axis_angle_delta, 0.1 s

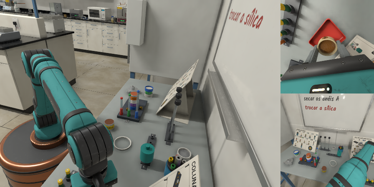R 716 -580 73, 0 0 -100, 77 64 0, 58. Camera 855 -831 588, -12 87 -49, 98 18 7

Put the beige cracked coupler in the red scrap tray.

position: 0.0 0.1 -3.4; rotation: -0.66 -0.74 -0.11 0.1; gripper: 5.5
